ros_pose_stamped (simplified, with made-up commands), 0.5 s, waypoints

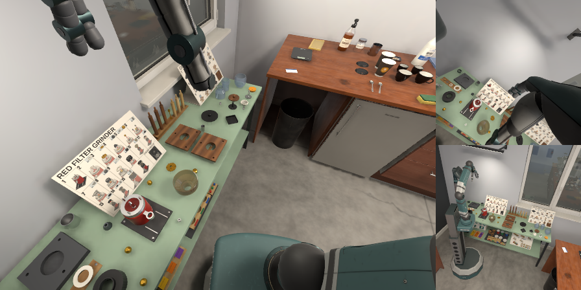R 144 262 802, 0 0 -100, 36 93 0, 96, tips 15 -12 123, 21 106 124, 4 106 125. Base. Head 7 52. Camera 16 182 865, 62 8 -78, 12 -99 0
pose: {position: {x: 0.1438, y: 0.2622, z: 0.8024}, orientation: {x: -0.183, y: -0.983, z: 0.000, w: 0.002}}
gripper: {position: 0.0960}
thumb: {thumb_x: 0.0150, thumb_y: -0.0120, thumb_z: 0.1231}
index: {index_x: 0.0212, index_y: 0.1056, index_z: 0.1243}
middle: {middle_x: 0.0040, middle_y: 0.1063, middle_z: 0.1253}
base: {forward: 0.0000, left: 0.0000, turn_left: 0.000}
head: {pan: 0.125, tilt: 0.900}

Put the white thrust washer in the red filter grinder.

pose: {position: {x: 0.1423, y: 0.2626, z: 0.8024}, orientation: {x: -0.183, y: -0.983, z: 0.000, w: 0.002}}
base: {forward: -0.0001, left: 0.0000, turn_left: 0.256}
